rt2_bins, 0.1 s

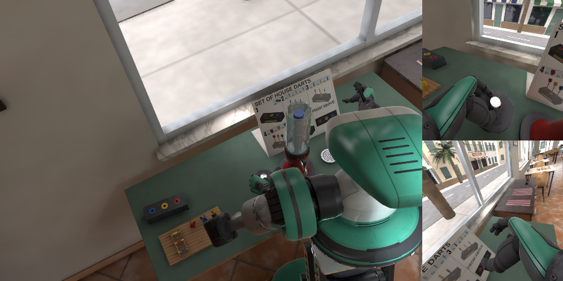R 554 -225 1128, 70 32 -64, 42 -91 0, 63, tips 15 8 124, 24 85 126, 7 86 125, -10 40 66, -22 39 59. L 416 199 866, 55 -37 -74, -56 -83 -1, 12, tips 15 -28 124, 15 -65 124, 6 -44 64, -10 -40 58, -21 -40 52. Base. Camera -445 357 2325, 61 2 -79, -16 -97 -15

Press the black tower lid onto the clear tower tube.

0 128 128 128 128 128 128 88 128 128 128 128 128 128 128 128 128 128 128 128 128 128 128 128 128 129 128 128 128 255 128 128 128 128 128 128 128 127 127 127 127 127 128 128 128 128 128 128
